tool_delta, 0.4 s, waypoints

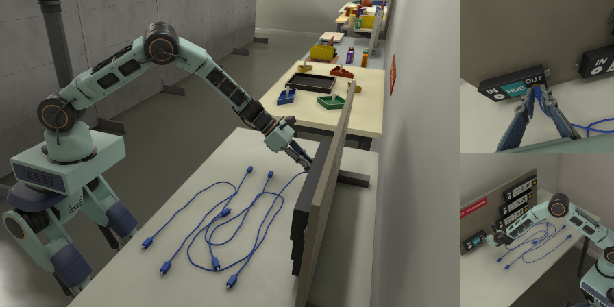R 282 583 979, 74 60 -30, -38 0 -92, 16. Base. Camera 666, 1 48 88, 100 -2 0

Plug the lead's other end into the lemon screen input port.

R500500501500500500511 B500500500
